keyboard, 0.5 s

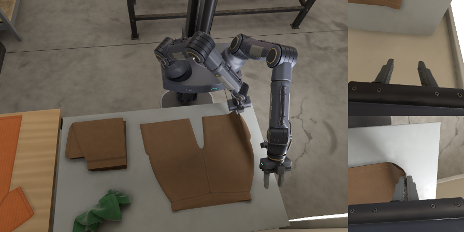R 399 1112 587, 25 97 3, 96 -25 11, 4. L 458 982 176, 9 71 -70, 99 0 12, 50. Base. Camera 1998, 4 89 45, 100 -4 0

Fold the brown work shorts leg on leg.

R> a24 r13 s4 i1 l5 x3 L> a25 f58 s12
